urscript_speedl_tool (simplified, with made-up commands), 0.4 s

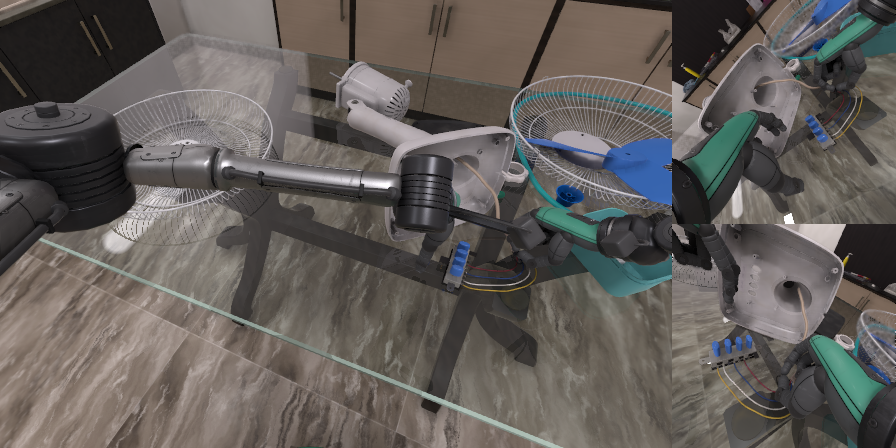R 303 512 345, -41 91 -1, -30 -13 94, 0, tips 17 36 107, 19 52 108, 7 45 62, -10 43 56, -22 42 50. L 137 438 318, -1 100 -1, -44 -1 -90, 80, tips 15 0 124, 23 -94 125, 6 -95 125, -10 -40 66, -21 -39 60. Camera 541, -2 78 63, 100 2 0

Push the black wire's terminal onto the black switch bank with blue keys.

right: speedl(in_tool([-0.007, 0.000, -0.020, -0.12, 0.31, 0.04]), a=5)
right: rq_move(255)
right: set_thumb([0.000, 0.000, 0.000])
right: set_index([0.000, 0.000, 0.000])
right: set_middle([0.000, 0.000, 0.000])
right: set_ring([0.000, 0.000, 0.000])
right: set_little([0.000, 0.000, 0.000])
left: speedl(in_tool([0.092, -0.079, 0.076, -0.01, 0.00, -0.06]), a=5)
left: rq_move(42)
left: set_thumb([0.000, 0.000, 0.000])
left: set_index([0.000, 0.000, 0.000])
left: set_middle([0.000, 0.000, 0.000])
left: set_ring([0.000, 0.000, 0.000])
left: set_little([0.000, 0.000, 0.000])
